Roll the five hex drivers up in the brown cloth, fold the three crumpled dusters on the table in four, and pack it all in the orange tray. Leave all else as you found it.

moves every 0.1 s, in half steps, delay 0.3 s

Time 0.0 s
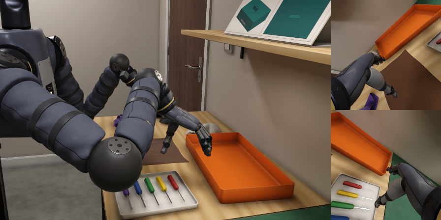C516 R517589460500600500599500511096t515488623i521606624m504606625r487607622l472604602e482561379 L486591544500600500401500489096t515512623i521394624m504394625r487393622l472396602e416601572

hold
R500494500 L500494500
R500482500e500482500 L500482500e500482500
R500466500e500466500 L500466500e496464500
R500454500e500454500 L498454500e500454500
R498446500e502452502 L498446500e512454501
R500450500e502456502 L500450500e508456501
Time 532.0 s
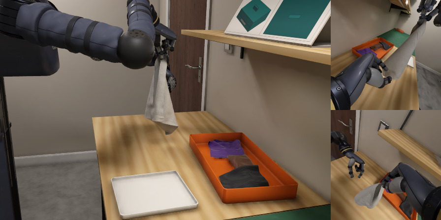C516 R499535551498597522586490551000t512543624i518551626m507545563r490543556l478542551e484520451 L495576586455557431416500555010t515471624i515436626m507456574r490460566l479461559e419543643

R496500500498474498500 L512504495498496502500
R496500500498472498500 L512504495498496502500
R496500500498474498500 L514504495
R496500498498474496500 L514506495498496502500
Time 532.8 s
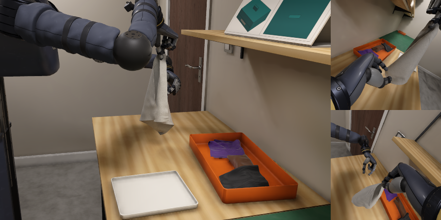C516 R498535550495598518561489578000t511543624i518551626m507545563r490543556l478542551e483520447 L501578584458554427414500550010t515471624i515436626m507456574r490460566l479461559e423544639

R496500500498474496500 L514504495498496502500
R496500500498474498500 L515504493498496502500
R496500500498472498500 L513504491498496500500
R496500500498472498500 L511504489498496500500
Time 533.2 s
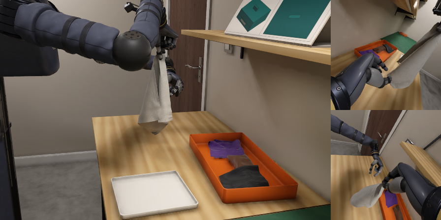C516 R497535550494599515544489589000t511543624i518551626m507545563r490543556l478542551e482520447 L504578583459552425412500548010t515471624i515436626m507456574r490460566l479461559e425545637

R494500500500472496500 L509504487
R494500500500472496500 L509502487500496502500
R494500500500474496500 L509502485
R496500500500474498500 L507504484498496500500
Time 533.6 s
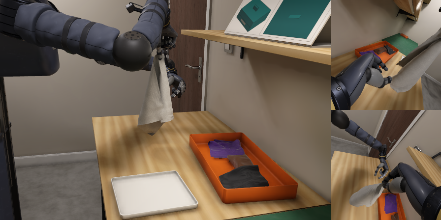C516 R496535550494599513524489596000t511543624i518551626m507545563r490543556l478542551e482521447 L507579580461551423411501546010t515471624i515436626m507456574r490460566l479461559e427546635

R496500500500472498500 L505504482498496500500
R496500500500472496500 L505502482498496500500
R496500500500472496500 L507502482498496500500
R496500500500474496500 L507502482
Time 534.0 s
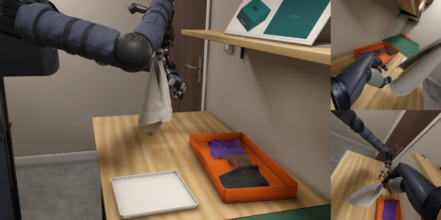C516 R495535550493599512504488599000t510544624i518551625m507545563r490543556l478542551e483521449 L509580577463550422410500543010t515471624i515436626m507456574r490460566l479461559e427547634

R496500500500474496500 L507504482498498502500
R494502498500472496500e505494514 L507504482498496502500
R494502500500472498500 L505504482
R494500500500474498500 L505502482500496500500
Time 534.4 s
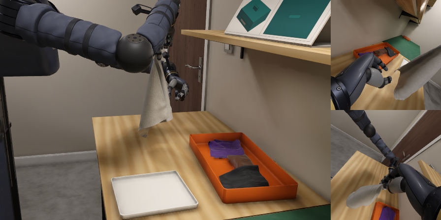C516 R494535550494599511484488598000t510544624i518550625m507545563r490543556l478542551e483522452 L510580573464549421409500541010t515471624i515436626m507456574r490460566l479461559e429548632

R496500500500476496500 L507502484498496500500
R498500500500476496500 L507504486
R496500500500478498500 L505502486498498500500
R496500500500482498500 L505502488e502496500
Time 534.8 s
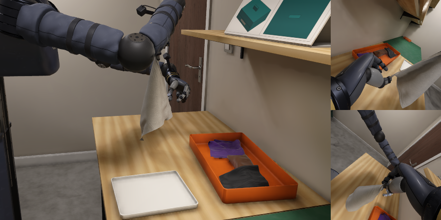C516 R493536550494599510464488593000t509544623i518550625m507545563r490543556l478542551e484522455 L512581570466548419408500539010t515471624i515436626m507456574r490460566l479461559e429549630

R498500500498486498500 L503502490500498502500
R498500500498490498500 L502500494
R498500500500492500500 L502500494500498500500
Rt509519493
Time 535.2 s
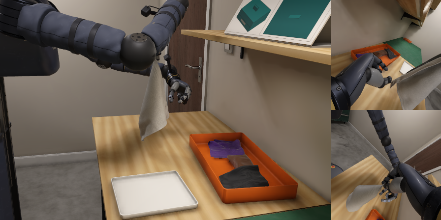C516 R493536549495599509451489587000t508544623i518549625m507545563r490543556l478542551e485521458 L513582567467547418407500538010t515471624i515436626m507456574r490460566l479461559e430549630

R500500500500498500500i503481491
Rt509519493
Rt509519493
hold
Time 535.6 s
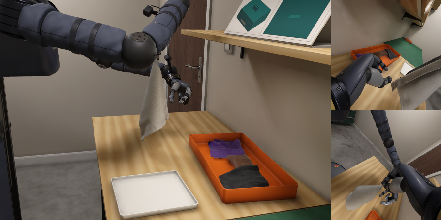C516 R492536550495599509448489585000t508545623i518548625m507545563r490543556l478542551e485521459 L514582566468547418407500537010t515471624i515436626m507456574r490460566l479461559e430549629

hold
hold
hold
hold
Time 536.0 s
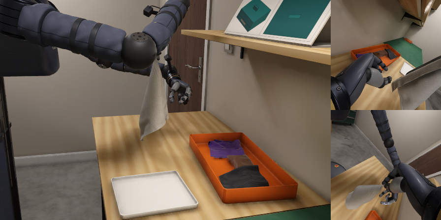C516 R492536550495599509448490585000t507545623i517548625m507545563r490543556l478542551e485521459 L514582566468547418407500537010t515471624i515436626m507456574r490460566l479461559e430549629

hold
hold
hold
hold
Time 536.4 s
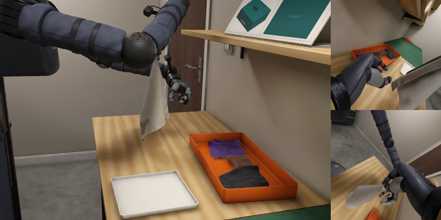C516 R492536550495599509448490585000t507545623i517548625m507545563r490543556l478542551e485521459 L514582566468547418407500537010t515471624i515436626m507456574r490460566l479461559e430549629

L498500500500498500500
L496500502500496500500
L494502506500492500500
L491502509500486500500
L485502511500482500500
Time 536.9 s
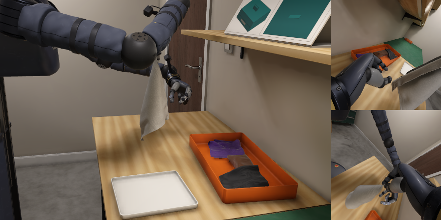C516 R492536550495599509448490585000t507545623i517548625m507545563r490543556l478542551e485521459 L513582566469547418407500536010t515471624i515436626m507456574r490460566l479461559e429549630

L481502513500478500500
L481502515500474500500
L481502517500472500500
L479502517498472500500
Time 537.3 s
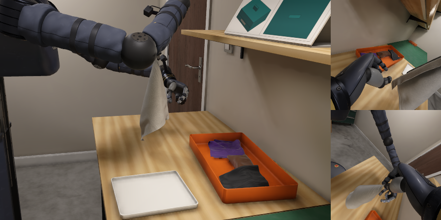C516 R492536550495599509448490585000t507545623i517548625m507545563r490543556l478542551e485521459 L511582569479547414403500524010t515471624i515436626m507456574r490460566l479461559e421551636

L477504514498472500500
L477504512500472500500
L479504511500472500500
L484504505500478500500
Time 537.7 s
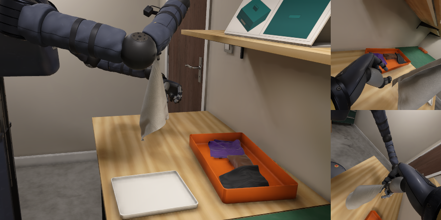C516 R492536550495599509448490585000t507545623i517548625m507545563r490543556l478542551e485521459 L507583572498547412400500503010t515471624i515436626m507456574r490460566l479461559e410550643

L488504499500484500500
L492506499502484500500e505466520
L488504495500486500500e505468518
L483500485498488500500e478516496
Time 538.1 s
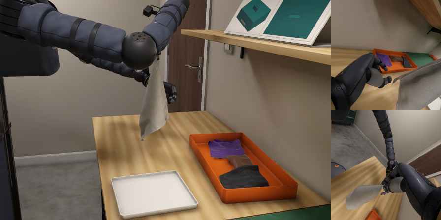C516 R492536550495599509448490585000t507545623i517548625m507545563r490543556l478542551e485521459 L504584573512547413401500486010t515471624i515436626m507456574r490460566l479461559e405545648

L483502485498486500500
L482506493500480500500
L482508493500474500500
L481510491500472500500
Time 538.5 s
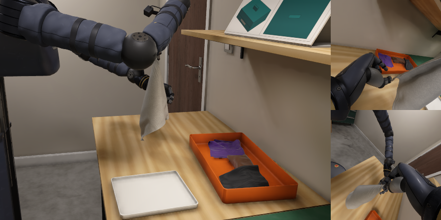C516 R492536550495599509448490585000t507545623i517548625m507545563r490543556l478542551e485521459 L502585571521547414403500476010t515471624i515436626m507456574r490460566l479461559e401548648

L481510489500470500500
L483510487500472500500
L491510483500478500500
L501508482502488498500
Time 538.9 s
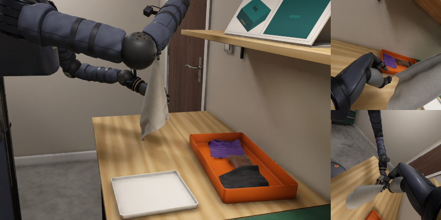C516 R492536550495599509448490585000t507545623i517548625m507545563r490543556l478542551e485521459 L498586569538547420409500457010t515471624i515436626m507456574r490460566l479461559e386567633

R500500500 L513508481
L519510481500498500500
L521506481
L519504483
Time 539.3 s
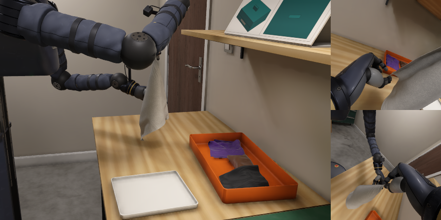C516 R492536549495599509448490585000t507545623i517548625m507545563r490543556l478542551e485521459 L498588566546547425415500448010t515471624i515436626m507456574r490460566l479461559e381576620

L515502487
L513502491
L508500495
L506500496
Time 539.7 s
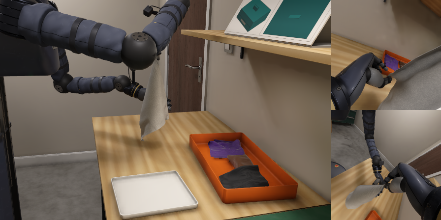C516 R492536549495599509448490585000t507545623i517548625m507545563r490543556l478542551e485521459 L502590563546547425415500448010t515471624i515436626m507456574r490460566l479461559e385577616

hold
hold
hold
L498500500t500495500i501506500
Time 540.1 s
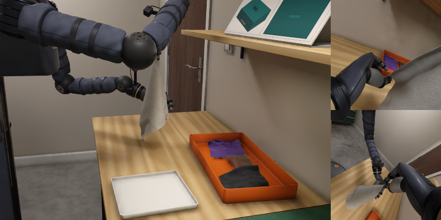C516 R492536550495599509448490585000t507545623i517548625m507545563r490543556l478542551e485521459 L504590562546547425415500448010t515471624i515436626m507456574r490460566l479461559e386578615

L494500500
L492500497t500495500i501506500
L492500497t500495500i501506500
L494498498t500495500i500506500
L496498498t500495500i500506500
Lt500495500i501505500
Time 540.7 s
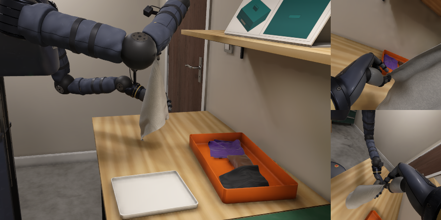C516 R492536550495599509448490585000t507545623i517548625m507545563r490543556l478542551e485521459 L503590562546547425415500448001t515465625i516442626m507456574r490460566l479461559e385578615

L498500500t500495500i501506499
Lt500493499i501507498
Lt500492499
Lt500493498i501507498
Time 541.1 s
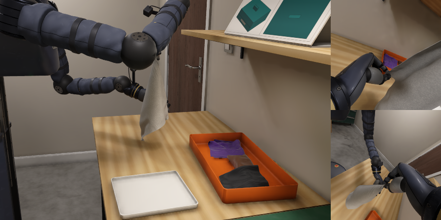C516 R492536550495599509448490585000t507545623i517548625m507545563r490543556l478542551e485521459 L502590561546547425415500448000t515461625i517447626m507456574r490460566l479461559e385578615

Lt501485494i502515494m500500498r500500498l500500498
Lt502478491i504522491m500500497r500500497l501500497
Lt502477490i504523490m500500497
Lm500500497r500500497l501499497
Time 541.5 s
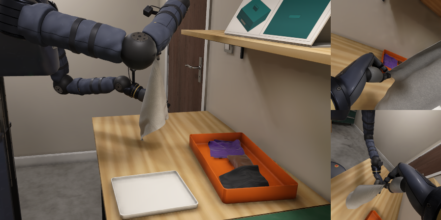C516 R492536550495599509448490585000t507545623i517548625m507545563r490543556l478542551e485521459 L502590561546547425415500448000t515460626i516447626m507456574r490460566l479461559e385578615

Li504522490m500500497r500500497
Lm500500497l500500498
Lm500500497r500500497l500500498
Lm500500497l500500498
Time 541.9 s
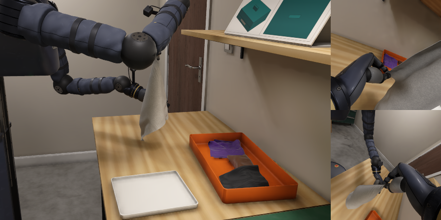C516 R492536550495599509448490585000t507545623i517548625m507545563r490543556l478542551e485521459 L502590561546547425415500448000t515460625i517449626m507456569r490460561l479460555e385578615

Lm500500497r500499497l500499498
Lm500500497l500499498
R500500498 L500498502502502500500
R502502494 L499498508504502502500m500499498r500499499l500499499
R507504488502502498500 L501494516506504504500e514484535
R511508483504502496500 L500490526509506509500r499499499
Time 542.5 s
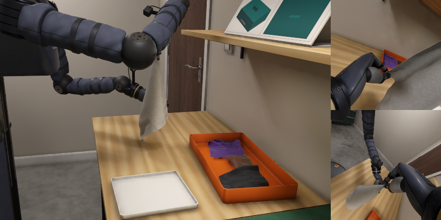C516 R492536549495599509448490585000t507545623i517548625m507545563r490543556l478542551e485521459 L502589561546547425415500448000t515460625i517449626m507456564r490459557l478459552e385578615

R516510477506502496500 L500486534515508511500r499499499
R520512471506504496500 L499480540521512512500
R522514467508504497500t510519493 L497472540523512514500
R522514467508504497500 L497466538523512514500
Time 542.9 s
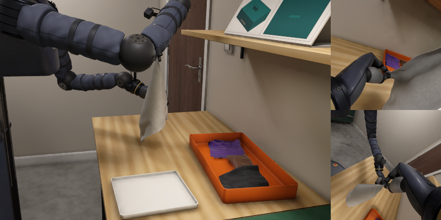C516 R495538546497599512449488585000t507545623i517548625m507545563r490543556l478542551e484523455 L502588567540555427413499451000t515460625i517449626m507455563r490458556l478458551e388573624

R520516467508504497500 L498458534523514514500
R520514465506504496500 L498454530523514514500
R522514467506504496500 L496450524523512512500
R522514469506504496500 L497450516523512512500
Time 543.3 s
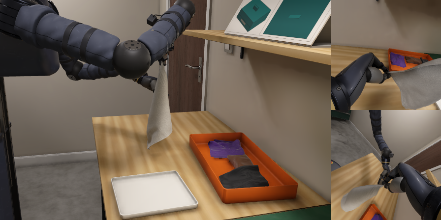C516 R500541540500598518451484586000t507545623i517548625m507545563r490543556l478542551e481526448 L501582575528570434409498459000t515459625i517449626m507455563r490457556l478458551e396563637

R520514469506504496500e484504467 L497446510523512512500
R518514469506504496500 L498444506523512510500
R518512471506504496500 L498444502522512508500
R518514471506504496500 L498442496520512507500
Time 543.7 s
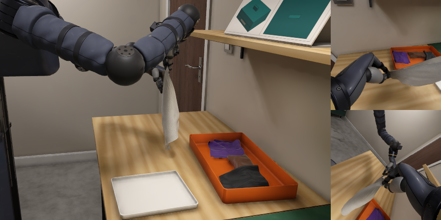C516 R504544533503597522453481586000t507545623i517548625m507545563r490543556l478542551e478528441 L500571580515582445406496467000t515459625i517448626m507455563r490457556l478458551e405554642

R518512473506504496500i504481491 L499442492519512509500
R518512475506504496500t510519493 L499444488520510507500
R516510477504504496500 L501450486518508505500
R512508479504502498500 L501458486516508505500e545466493
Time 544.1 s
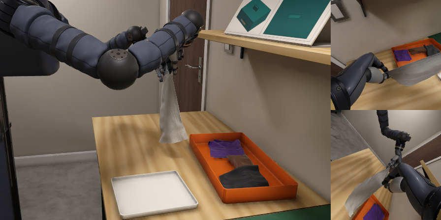C516 R509546527506596527455478587000t506545623i517548625m507545563r490543556l478542551e475530436 L499559580506591458403494475000t514459625i517448626m507455563r490457556l478458551e415546643

R509506485504502498500 L501468490512506505500
R507504490 L500478494508504503500
L498488496
R500500498
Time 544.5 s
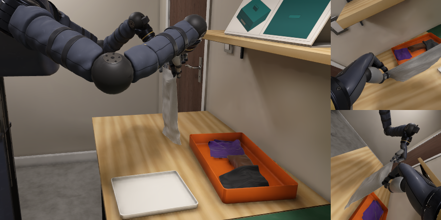C516 R512548523508595530456476587000t506546623i517548625m507545563r490543556l478542551e472531433 L499550577500595468402493480000t514459625i517449626m507455563r490457556l478458551e425540641

R500500498
hold
hold
hold
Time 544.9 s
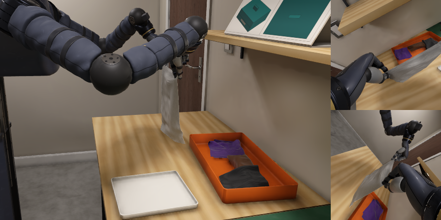C516 R512549523508595531457476587000t506546623i517548625m507546563r490543556l478542551e472532432 L498549576500595470402493480000t514459625i517449626m507455563r490457556l478458551e427539640

hold
hold
hold
hold
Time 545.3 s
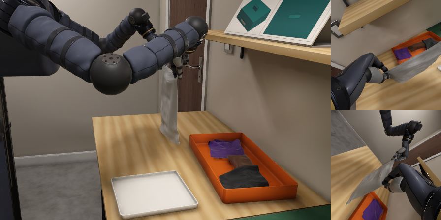C516 R512549523508595531457476587000t506546623i517548625m507546563r490543556l478542551e472532432 L498549576499595470402493480000t514459625i517448626m507455563r490457556l478458551e427539640

hold
hold
hold
hold
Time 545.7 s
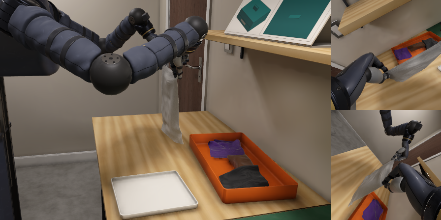C516 R512549523508595531457476587000t506546623i517548625m507546563r490543556l478542551e472532432 L498549576499595470402493480000t514459625i517448626m507455563r490457556l478458551e427539640

hold
hold
hold
hold
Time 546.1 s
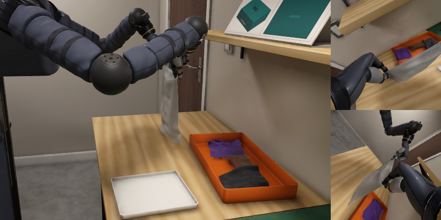C516 R512549523508595531457476587000t506546623i517548625m507546563r490543556l478542551e472532432 L498549576499595470402493480000t514459625i517449626m507455563r490457556l478458551e427539640

hold
hold
hold
hold
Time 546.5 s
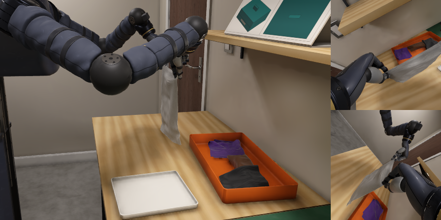C516 R512549523508595531457476587000t506546623i517548625m507546563r490543556l478542551e472532432 L498549576499595470402493480000t514459625i517448626m507455563r490457556l478458551e427539640

hold
hold
R500502500 L502500502
R502504500 L502502502
R502508500 L502504502
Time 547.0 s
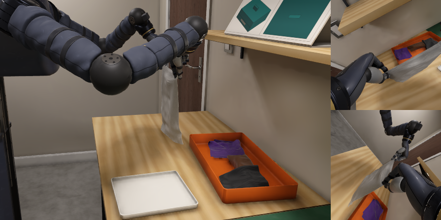C516 R512549523508595531457476587000t506546623i517548625m507546563r490543556l478542551e472532432 L498549576499595470402493480000t514459625i517449626m507455563r490457556l478458551e427539640

R504512500 L504508502
R506516500 L506510504
R506518502 L508514505
R508522503 L508516505
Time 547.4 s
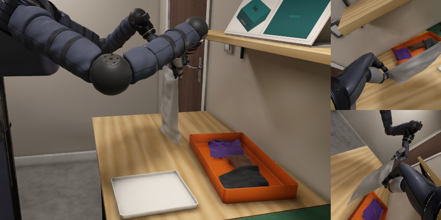C516 R512550523508595531457476587000t506546623i517548625m507546563r490543556l478542551e472532433 L499549577500595470402493480000t514459625i517449626m507455563r490457556l478458551e427539640

R510528503 L510518503
R512532503 L512520503
R512534501 L512524505
R508532501 L508524505
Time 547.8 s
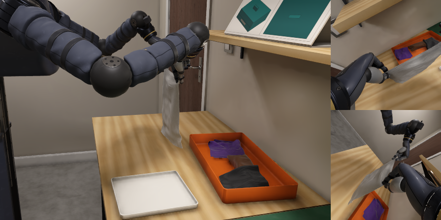C516 R514554523508595531457476587000t506546623i517548625m507546563r490543556l478542551e472534434 L500552577500595470402493480000t514459625i517449626m507455563r490457556l478458551e426540640

R504532500 L504522502
R498530500 L498522500
R490526497 L490520499
R482522495 L482520499
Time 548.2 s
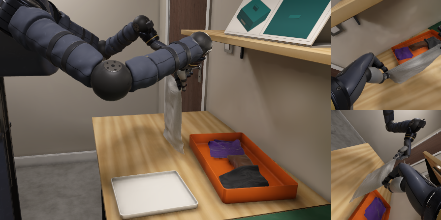C516 R516561524508595531457476587000t506546623i517548625m507546563r490543556l478542551e471537436 L503557577499595470402493480000t514459625i517449626m507455563r490457556l478458551e425542639

R474522492 L476520496
R472520492 L472520494
R470518492e484502477 L468520494
R470518492 L468520496
